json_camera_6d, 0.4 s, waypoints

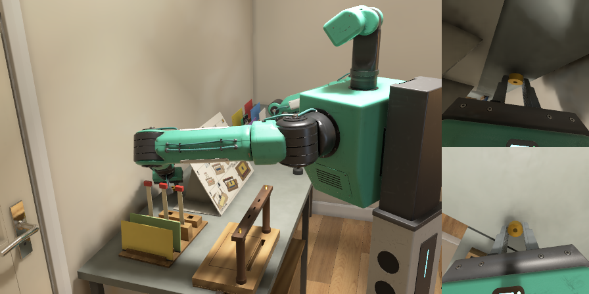R 257 21 2097, 2 94 35, -91 16 -38, 28. L -195 159 1810, 8 52 85, -100 6 5, 28. Base. Camera 802, -3 -94 -35
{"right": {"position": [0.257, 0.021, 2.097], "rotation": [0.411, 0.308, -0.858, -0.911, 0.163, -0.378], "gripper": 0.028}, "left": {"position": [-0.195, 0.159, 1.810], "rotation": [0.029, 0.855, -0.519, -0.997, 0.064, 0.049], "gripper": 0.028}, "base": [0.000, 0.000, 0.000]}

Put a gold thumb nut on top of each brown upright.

{"right": {"position": [0.250, -0.031, 1.967], "rotation": [0.411, 0.308, -0.858, -0.911, 0.163, -0.378], "gripper": 0.000}, "left": {"position": [-0.208, 0.134, 1.741], "rotation": [0.035, 0.857, -0.515, -0.996, 0.072, 0.052], "gripper": 0.000}, "base": [0.000, 0.000, -0.001]}
